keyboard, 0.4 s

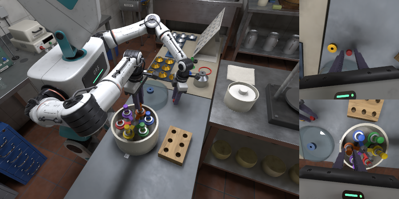R -75 609 533, 1 100 0, -40 0 -92, 29. L 125 771 701, -14 99 -1, 12 0 -99, 39. Base. Camera 1654, -3 73 68, 100 4 0

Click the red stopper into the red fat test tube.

R> z4 L> x29
